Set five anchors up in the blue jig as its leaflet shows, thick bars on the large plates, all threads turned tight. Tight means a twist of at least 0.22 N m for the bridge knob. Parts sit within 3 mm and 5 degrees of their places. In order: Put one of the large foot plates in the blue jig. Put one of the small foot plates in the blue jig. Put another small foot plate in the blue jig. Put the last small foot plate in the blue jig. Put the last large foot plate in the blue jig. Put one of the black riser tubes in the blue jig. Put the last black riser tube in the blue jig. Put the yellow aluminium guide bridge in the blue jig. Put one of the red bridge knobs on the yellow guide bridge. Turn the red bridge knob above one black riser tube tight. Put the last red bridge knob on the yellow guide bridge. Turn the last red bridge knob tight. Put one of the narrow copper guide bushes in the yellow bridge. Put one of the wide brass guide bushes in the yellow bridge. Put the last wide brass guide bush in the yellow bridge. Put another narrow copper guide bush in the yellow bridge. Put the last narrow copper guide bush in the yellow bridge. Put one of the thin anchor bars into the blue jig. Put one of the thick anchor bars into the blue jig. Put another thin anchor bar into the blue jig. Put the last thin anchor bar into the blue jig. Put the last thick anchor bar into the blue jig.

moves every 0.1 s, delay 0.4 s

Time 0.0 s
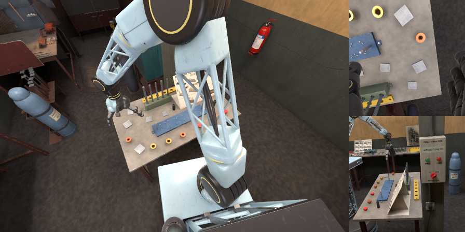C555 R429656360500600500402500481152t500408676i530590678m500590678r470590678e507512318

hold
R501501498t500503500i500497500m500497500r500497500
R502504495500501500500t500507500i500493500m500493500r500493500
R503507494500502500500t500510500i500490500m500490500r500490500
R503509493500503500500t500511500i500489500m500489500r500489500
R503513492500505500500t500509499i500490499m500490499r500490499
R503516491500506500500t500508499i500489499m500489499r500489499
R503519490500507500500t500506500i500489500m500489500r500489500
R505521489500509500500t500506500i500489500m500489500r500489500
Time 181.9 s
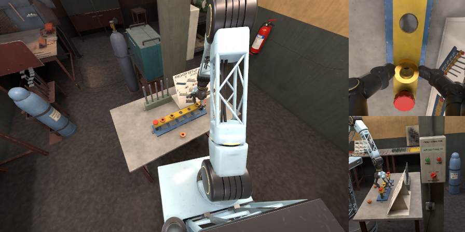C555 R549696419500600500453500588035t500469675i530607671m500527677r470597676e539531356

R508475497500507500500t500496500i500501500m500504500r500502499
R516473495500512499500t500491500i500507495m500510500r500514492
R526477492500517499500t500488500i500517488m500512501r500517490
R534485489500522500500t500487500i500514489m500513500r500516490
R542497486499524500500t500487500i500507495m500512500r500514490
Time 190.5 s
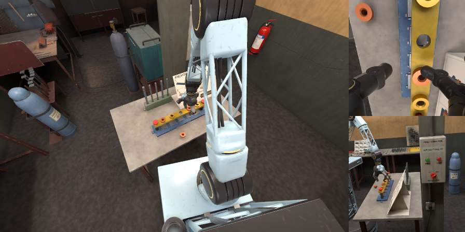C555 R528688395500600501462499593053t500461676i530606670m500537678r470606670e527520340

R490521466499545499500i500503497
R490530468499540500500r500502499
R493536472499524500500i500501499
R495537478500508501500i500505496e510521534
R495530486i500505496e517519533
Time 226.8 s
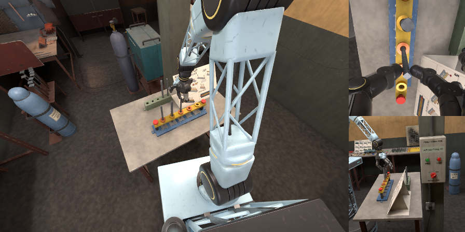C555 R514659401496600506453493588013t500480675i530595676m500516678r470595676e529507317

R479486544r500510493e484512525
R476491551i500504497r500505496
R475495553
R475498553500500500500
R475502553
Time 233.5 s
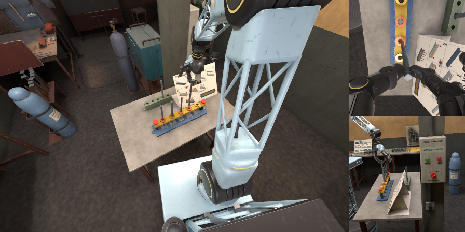C555 R531634412497600505453494588006t500484675i530596676m500514678r470595676e536503311

R500504499
R500504500
R500505500
hold
R500500500
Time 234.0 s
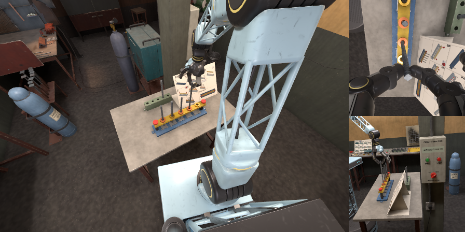C555 R531636410497600505453494588006t500484675i530596676m500514678r470595676e537503310

hold
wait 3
R500500500e496500500
hold
R500500500
hold
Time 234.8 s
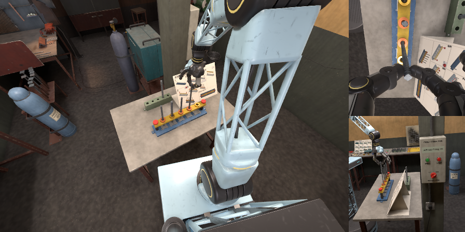C555 R531638410497600505453494588006t500484675i530596676m500514678r470595676e537503311

hold
R500504499
R500511499501500500500
R501520499
R501527499
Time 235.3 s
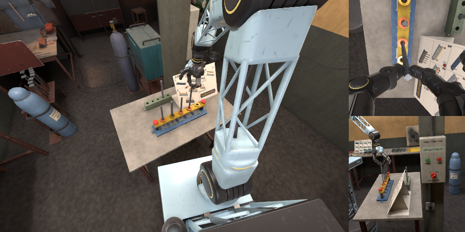C555 R531638410497600505453494588006t500484675i530596676m500514678r470595676e535503312

R500532499
R500532499
R500525499
R500517500
R500511500
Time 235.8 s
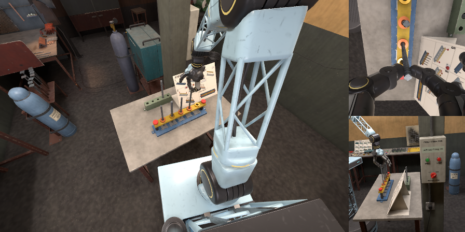C555 R532647410497600506453493588006t500484675i530596676m500514678r470595676e535505316

R500507499
hold
hold
R500499500
hold
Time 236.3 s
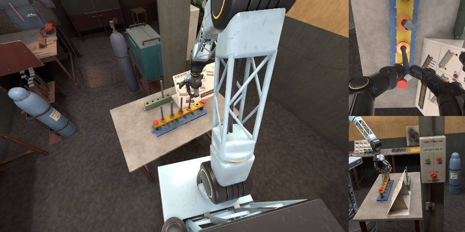C555 R532659409497600506453493588006t500484675i530596676m500514678r470595676e534509324

Ri500499501m500460476r500500501
R500500500t500521490m500465481
Rt500509496m500484493r500499500
R500499500t500499500i500500499m500500501r500499500
R500498499m500501500
Ri500501499
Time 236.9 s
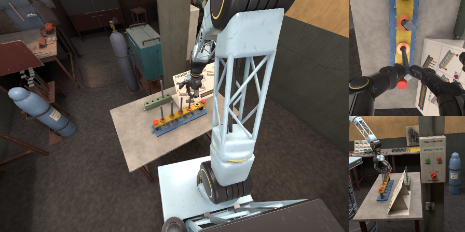C555 R532660409497600506453493588006t500484675i530596676m500514678r470595676e534509324

Rt500500499m500500499
R500499500t500498500i500504498m500502499r500504498
R500491500t500493500i500510496m500506499r500511495
R500480500t500488500i500515492m500511499r500517491
R496473503t500487500i500516490m500512500r500517490
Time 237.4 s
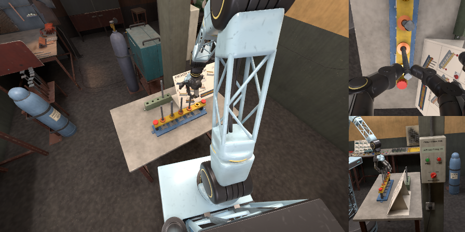C555 R532660409497600506453493588011t500482676i530595675m500516679r470594676e534509324

R490472507t500492500i500516489m500508500r500516489
R478476517i500513490r500513491
R465481527i500510493r500510493
R454488534i500506495r500507495
R450492536
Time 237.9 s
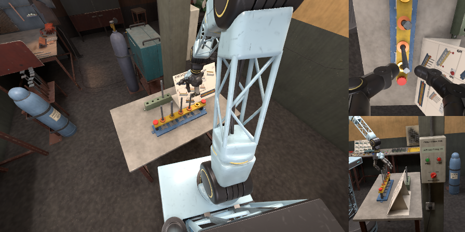C555 R531653410497600506453493588029t500473676i530609669m500525678r470609669e534507320

R450496537
R450499537r500502498
R450504537500500500500
R450508537
R455514534
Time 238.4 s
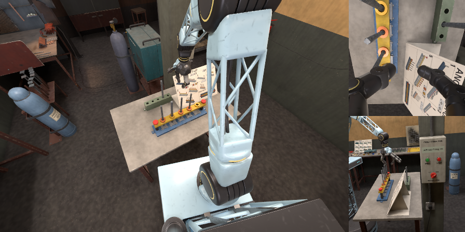C555 R512643424497600506453494588037t500469676i530624658m500529678r470623658e527510325

R462520529r500503497
R474522520
R486520512e488516512
R495512505
hold
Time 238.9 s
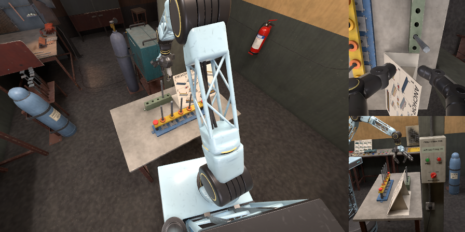C555 R486646444498600505453495588037t500469676i530624657m500529678r470623659e514524342

hold
hold
R500505500r500502498
R500511500t500504500m500496500
R500520501
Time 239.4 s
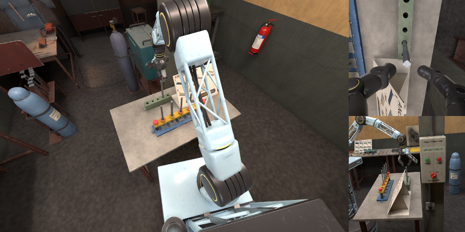C555 R477654450498600505453494588037t500469676i530624657m500529678r470622659e508532348

R500526502t500504500
R500522501t500504500m500496500
R500513500t500504500m500496500
R500505500t500504500m500496500
Rt500504500m500496500
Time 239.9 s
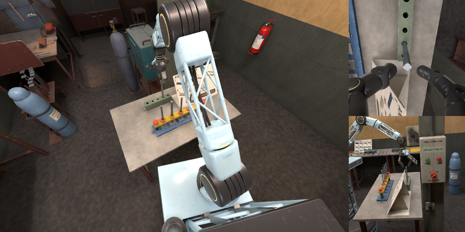C555 R477658451497600506453494588032t500471676i530624657m500527678r470621660e507534350

Rt500504500m500496500
Rt500504500m500496500
Rt500504500m500496500
Rt500504500m500496500
Rt500499500m500501500
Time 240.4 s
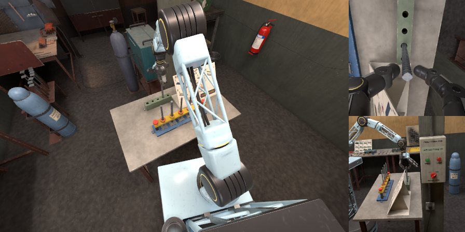C555 R477665451497600506453494588023t500476675i530624657m500522678r470621660e506536353

Rt500508497i500497503m500486495r500501499
R500498500t500518492i500493506m500471486r500498502
R500488500t500526487m500461478r500494505
R500475500i500492506m500464479r500492506
R500463500t500526487i500492506m500463479r500492506
R501458499t500526488i500492506r500493505
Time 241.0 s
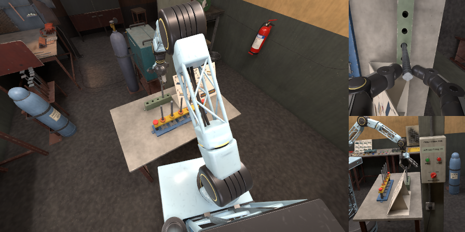C555 R477665451497600506453494588014t500480676i530624657m500518678r470621660e506536352

R506462498i500492505r500493504
R513469495i500492505r500494504
R527473490t500525488i500492505r500494503
R540473485i500492505r500494503
R549472481
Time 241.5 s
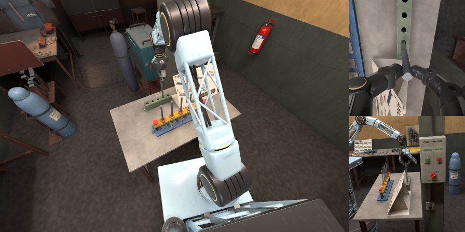C555 R477652451497600506453493588010t500482675i530613667m500515677r470612668e508531348

R552472480r500494503
R553474480r500494503
R554475479
R555478478
R555482478i500499500r500497501
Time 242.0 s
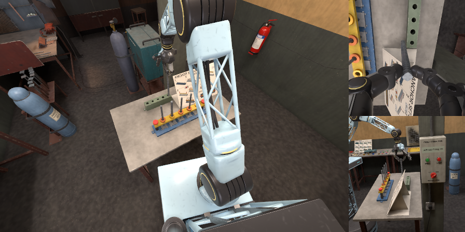C555 R491638446497600506453493588010t500482675i530602673m500515677r470603673e518520338

R556490479
R556497479
R551508481i500498501
R543516483
R528519489i500497501
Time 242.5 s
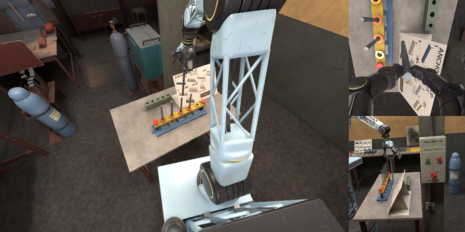C555 R522625433497600506453493588010t500482675i530600675m500515677r470596676e532509324

R515517494e500502505
R505510498
R501502499i500499500
R501498499
hold
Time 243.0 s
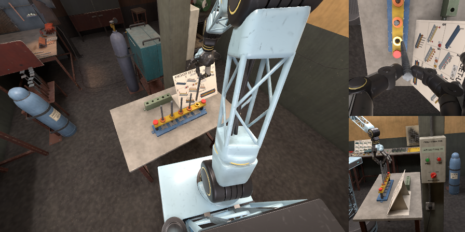C555 R547631423497600506453493588010t500482675i530597676m500515677r470594676e540506319

hold
R500500498
R502501495
R503501492
R503502492
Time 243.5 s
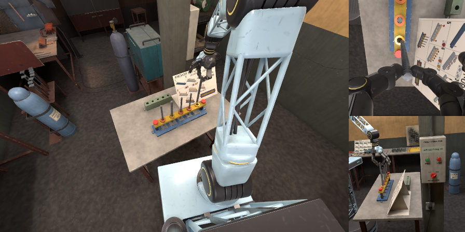C555 R548633423497600506453494588010t500482675i530595676m500515677r470594676e539507320

R502502493
R502503495
R501504497
R501504499
R500504500
